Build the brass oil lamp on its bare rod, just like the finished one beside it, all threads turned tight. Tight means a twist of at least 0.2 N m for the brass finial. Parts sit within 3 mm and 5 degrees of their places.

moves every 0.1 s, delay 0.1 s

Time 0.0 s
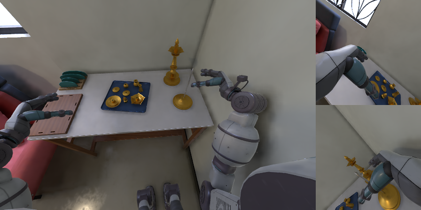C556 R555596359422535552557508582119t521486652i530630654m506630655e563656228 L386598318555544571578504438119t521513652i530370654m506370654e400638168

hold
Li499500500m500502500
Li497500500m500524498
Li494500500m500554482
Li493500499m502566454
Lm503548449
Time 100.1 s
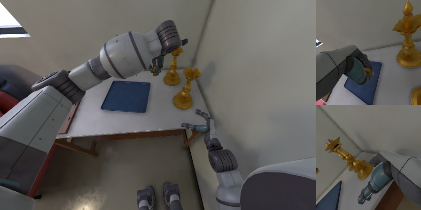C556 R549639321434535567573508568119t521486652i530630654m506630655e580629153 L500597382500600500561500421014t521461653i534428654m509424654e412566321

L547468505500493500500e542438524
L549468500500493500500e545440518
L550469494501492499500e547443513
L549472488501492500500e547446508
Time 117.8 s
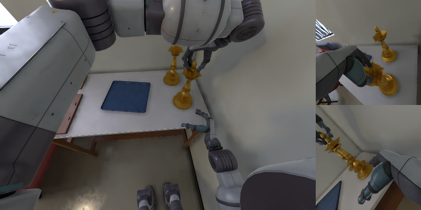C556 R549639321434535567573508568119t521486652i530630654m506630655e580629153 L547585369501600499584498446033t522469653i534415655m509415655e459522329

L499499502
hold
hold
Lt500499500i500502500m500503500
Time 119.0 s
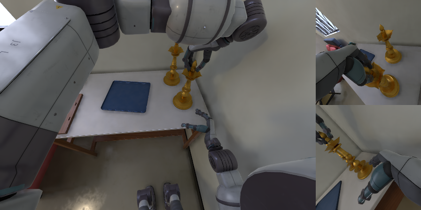C556 R549639321434535567573508568119t521486652i530630654m506630655e580629153 L546585369500600500579500439021t522466653i534425655m509423655e459521329

L499501498500553499500t501489498i498505498m500508498
L498500497499556499500t501482496i498508497m500511497e441493497
L498500498499557499500t501482495i498510496m500511496
L498500498499556499500i498511496e440506493
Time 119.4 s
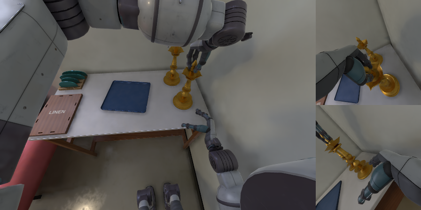C556 R549639320434535567573508568119t521486652i530630654m506630655e581629153 L546585368499600500506500400018t523462653i534425655m509425655e435515328

L497500499499553498500
L497500499499548498500e457506492
L497500500499544498500e465502492
L497500500499541499500
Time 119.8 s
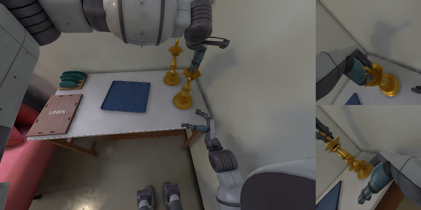C556 R549639320434535566573508568119t521486652i530630654m506630655e580629153 L546585368499600501440500420017t523462653i534424655m509425655e418517325

L497500500498538499500
L497500501498535499500t499485495
L498500501498535499500
L498500501498535499500
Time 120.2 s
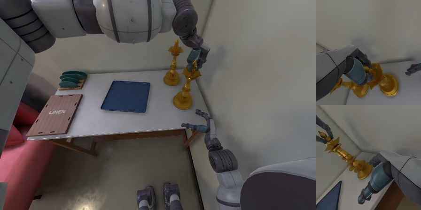C556 R549639320434535567573508568119t521486652i530630654m506630655e580629153 L546585368499600501411500454017t523462652i534424655m509424655e413522325

L500500501498536499500e510550505
L500500501499532499500e515549505
L499500501499519500500
L499499500
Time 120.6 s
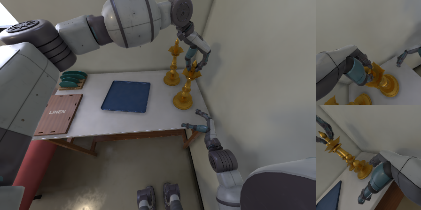C556 R549639320434535567573508568119t521486652i530630654m506630655e580629153 L546585369501600501400501499017t522463652i534425655m509425655e416539326

hold
Li498509497
Lt500490498i499505499m499507498
L499499501499499500500t500498500i500501500m500501500
Lt500501500i500500499m500499500
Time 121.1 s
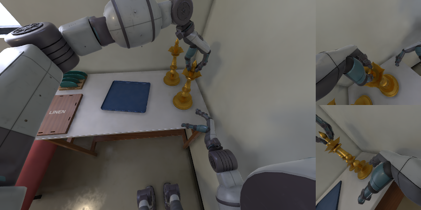C556 R549639320434535567573508568119t521486652i530630654m506630655e580629153 L546585369500600501400500501018t522463653i534425655m509425655e418541327

L499500501500498500500i500500499
L499500500500493500500t500501499i500499499m500500499
L498500500500480501500t500501500m500499500
L497500500500468501500t500504500i499496500m500496500
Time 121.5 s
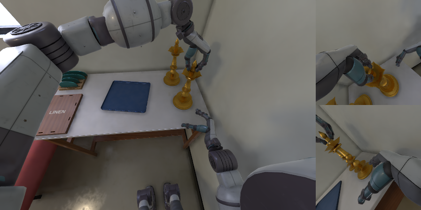C556 R549639320434535567573508568119t521486652i530630654m506630655e580629153 L546585369500600500400500496021t522465653i534423654m509423655e417540327

L497500499500463500500t500506500i499491500m500491499e487484496
L499500498500463499500t499504500i499492500m500491499e494503498
L500501499501462500500i499494500m500496500e501507501
L501501500501460500500t499499500i500499500
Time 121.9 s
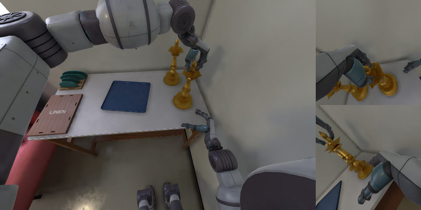C556 R549639321434535567573508568119t521486652i530630654m506630655e580629153 L545585369500600499413500451034t522470652i534415654m509415654e413536326

L501500499501459501500t500499501i500502500
L502498498501456501500m500501500
L503499498501452501500e538487508
L503500499501447501500
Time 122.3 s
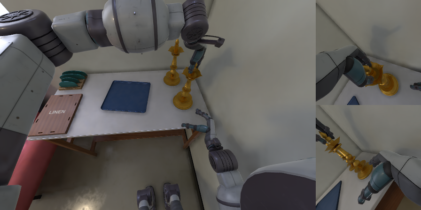C556 R549639320434535567573508568119t521486652i530630654m506630655e580629153 L546585368501600499454499411034t521469653i533415654m509415655e418534327

L503500500501444502500e557491509
L503501500501443502500e564485507
L503499501501442502500e565476503
L502498501501444502500e563466498
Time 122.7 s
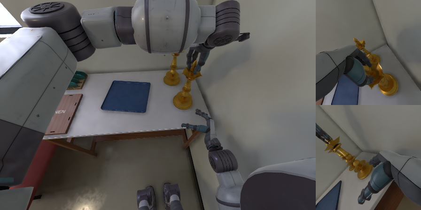C556 R549639320434535567573508568119t521486652i530630654m506630655e580629153 L546585368502600499529499404034t522469653i533415654m509415655e439530330

L501499501500449502500e554479496
L499498502500457502500e543489496
L499500501500474502500
hold
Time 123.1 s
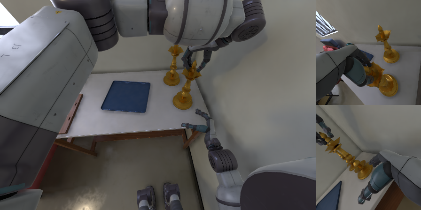C556 R549639320434535567573508568119t521486652i530630654m506630655e580629153 L546585369501600501588499452034t522469653i533415654m509415655e461522329

hold
hold
hold
Lt500499500m500501500
